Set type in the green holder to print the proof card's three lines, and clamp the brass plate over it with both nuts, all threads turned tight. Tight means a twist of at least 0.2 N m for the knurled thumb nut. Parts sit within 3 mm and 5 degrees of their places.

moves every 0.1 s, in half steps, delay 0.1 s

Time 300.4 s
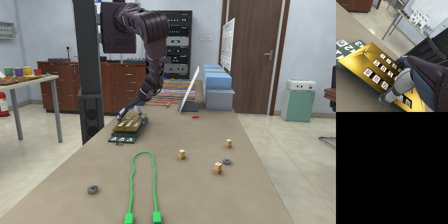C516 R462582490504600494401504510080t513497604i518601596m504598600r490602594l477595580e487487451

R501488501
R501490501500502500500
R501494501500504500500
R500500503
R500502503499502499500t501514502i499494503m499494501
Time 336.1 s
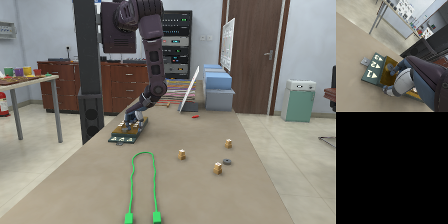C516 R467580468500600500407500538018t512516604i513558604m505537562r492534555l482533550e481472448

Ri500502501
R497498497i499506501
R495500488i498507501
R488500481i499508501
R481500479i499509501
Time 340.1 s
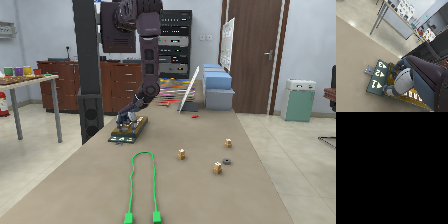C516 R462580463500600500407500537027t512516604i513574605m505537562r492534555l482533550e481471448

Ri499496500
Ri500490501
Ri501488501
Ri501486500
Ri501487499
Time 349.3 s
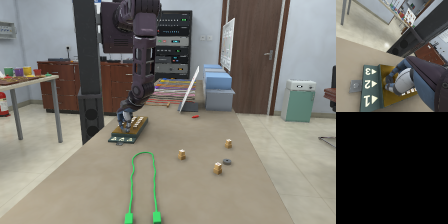C516 R457580468498600503428497569010t509523604i513553605m506538552r491536547l482535543e480471448

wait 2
Rt516536483i506470485
Rt509518495i502485495
Rt500499500i500501500
Rt500497500i500502500
Rt501496500i500504500
Rt503490500i500509500m500499503r500499502l500499502
Rt504491500i499510500m500499505r500499503
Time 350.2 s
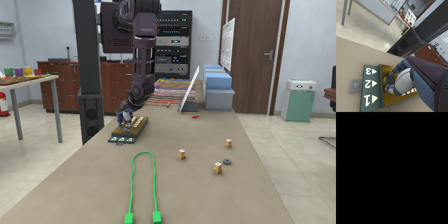C516 R457580468498600503428497569014t509520604i513557606m506538552r491536547l482535543e480471448

Rt504492500i499506500r500498506l501498505
R500500503t504496500i500501500m500500505r500500504l500500503
R500488503t502500500i500499500m500500505r500500503l500500503
R500470503t501502500r500500502l500500501
R520460489503488494500t500503500m499500503l500500501
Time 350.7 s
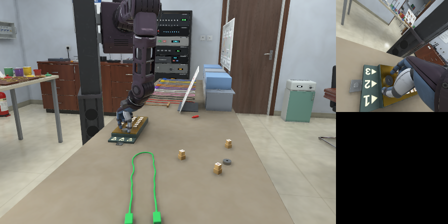C516 R457579468498600503428496570025t514512604i513564606m506537560r491534552l481534548e480471448

R549464471509470483500t499503500r500500502
R580474451514452474500l500500501
R593486441514442471500r500500502
R599492439513440469500
R601496439510440472500
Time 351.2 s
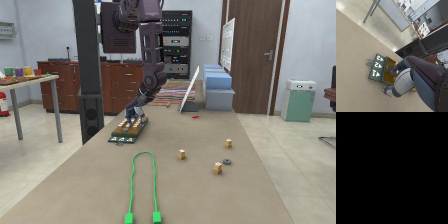C516 R472572459512598513410505544022t513515604i513564606m505537562r491534555l481534549e481462449

R603496438507438472500
R604496439502436473500
R604496439500436476500
R604498442498438477500
R607500442495436480500
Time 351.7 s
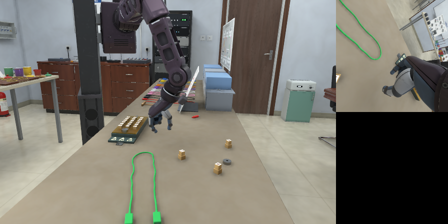C516 R497571444522594527403524495022t513515604i513564606m505537562r491534556l481534549e481465449

R607500445491436481500
R608500446485434484500
R605500449482436487500
R605502452478436491500
R601502456472436493500
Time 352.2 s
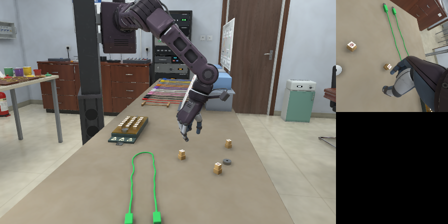C516 R522571430518594530423532445022t513515604i513564606m505537562r491534556l481534549e482477449

R596504460466438499500
R593506463462440503500
R579508471461448508500
R563510480463456510500
R540512490470470509500
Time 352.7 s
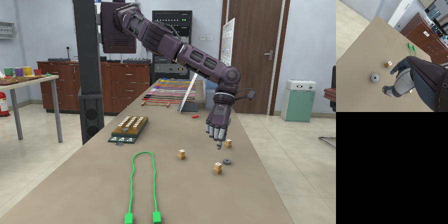C516 R543572420504599510458511410022t513515604i513564606m505537562r491534556l481534549e490496455

R521514497483484505500
R507512502
R501508501
R500502503499500499500
hold
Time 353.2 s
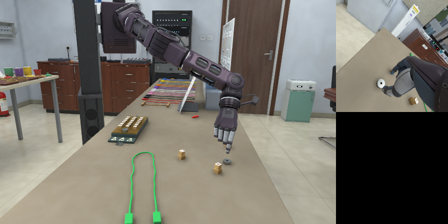C516 R546575418500600501468500405022t513515604i513564606m505537562r491534556l481534549e495502460

hold
hold
hold
R497498503
hold
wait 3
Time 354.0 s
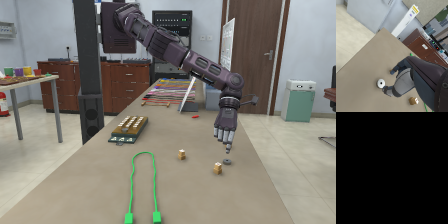C516 R546575418500600500468500405022t513515604i513564606m505537562r491534556l481534549e495502460

R499500501
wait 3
R497514503
R496530504
R496540504
R498538504499498501500
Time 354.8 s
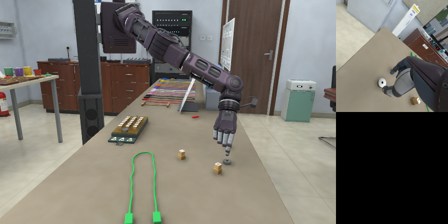C516 R546578418500600500467500405022t513515604i513564606m505537562r491534556l481534549e495504461

R500532503
R500526503
R499516501499500499500
R499510501
hold
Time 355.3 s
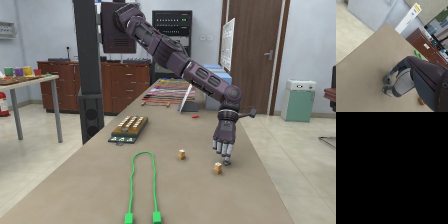C516 R546586419500600500468500405022t513515604i513564606m505537562r491534556l481534549e499509467

hold
hold
R497498503t500504500i500494499l501499501
hold
Rt500504500i500495500
Rt500504500i500496500
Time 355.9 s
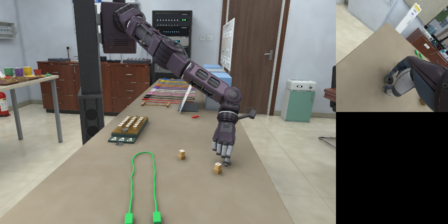C516 R546586418500600500468500405018t513518604i513560605m505537562r491534556l482533550e499510467

hold
Rt500503500i500495500
Rt500504500
Ri499500500
Rt500502499i500497499
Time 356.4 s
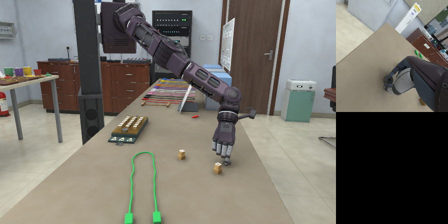C516 R546586418500600500468500405012t513522605i513556606m505537562r491534556l482533550e499510467

Rt500506498i501492498m500500498r500500498l500500498
Rt500507498i501490497
R500488503t500508498m500500497r500500497l501500498
R497472503t500509498i501492498m500500497l501501498
R496440501r500500498
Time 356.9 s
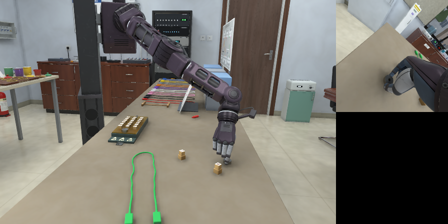C516 R546585419500600500468500405011t513522604i513554605m505537560r491534553l482533548e499509467

R489414500500502500500m500500497r500500498l500500498
R460404498500508500500
R426412503500518500500t501508498m500500497r500500498l500500498
R393434517501530501500
R380456535503540500500m500500498r500500498l500501498
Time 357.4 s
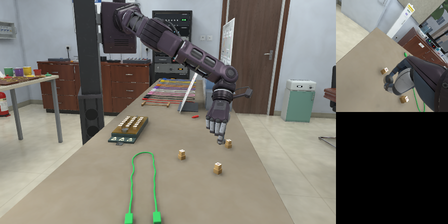C516 R538567418501600499462499408010t512523604i513555605m505537555r492534551l482533545e489493454

R376478555503546503500m500500498r500501498
R378486569501550501500
R386494580501548501500
R390496590501548501500m500501499r500501498l500501499
R398500599503546503500
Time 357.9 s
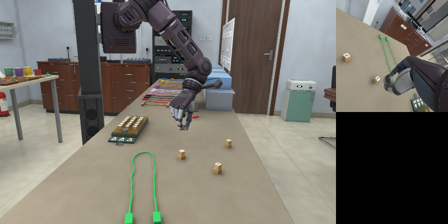C516 R510563433501600499431500427010t513523604i513555605m505537553r492535549l482534544e482470448

R405500607503544503500
R412502611501542501500
R416504616501540501500
R422504621501540501500
R426504623501538501500
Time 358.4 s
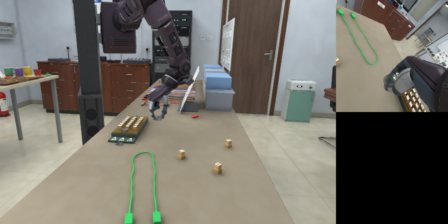C516 R489563458501600499411500455011t513523604i513555605m505538553r492535547l482535543e481465448

R431506626501538501500
R434506629501538501500
R437508632501538501500
R441508631501536501500
R447512631501536501500
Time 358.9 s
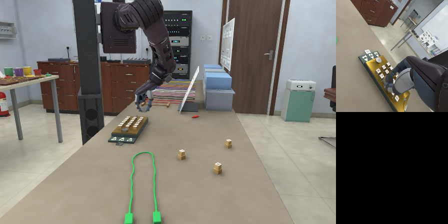C516 R473565488500600499401500483011t513523604i513555605m505538553r492535547l482535543e481476448

R453512626501536501500
R462516609503532500500e503598527
R471516587501528499500e503576527
R482518557500520500500
R490518531500514500500
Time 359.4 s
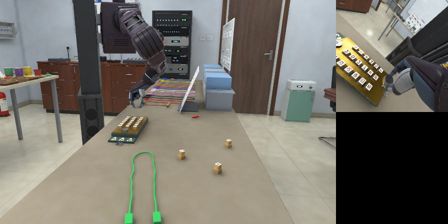C516 R464568513500600500400500509011t513523604i513555605m505538553r492535547l482535543e482500453

R497514511
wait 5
R501500501
hold
hold
hold
R500500503
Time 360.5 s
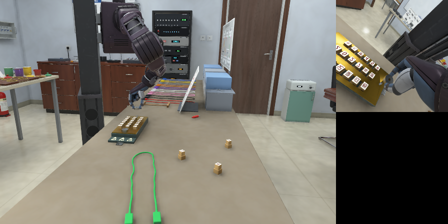C516 R463570515500600500401500513011t513523604i513555605m505538552r492535547l482535543e482504454

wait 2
R501502501
R501506501
R501512501
R499512501
R499512501
R500512500
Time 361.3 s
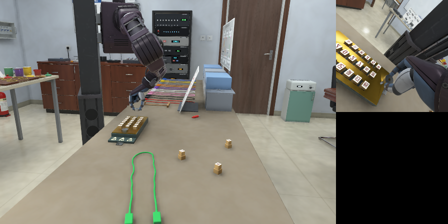C516 R464572515500600500401500513011t513523604i513555605m505538553r492535547l482535543e482505455

R501514501
R501512501
R500512503
R500512503
R500512503
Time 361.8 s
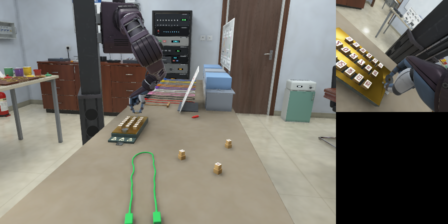C516 R464575515500600500401500513011t513523604i513555605m505538553r492535547l482535543e481506455

R500512503
R500512500
R500510500
R499508501
R500506503
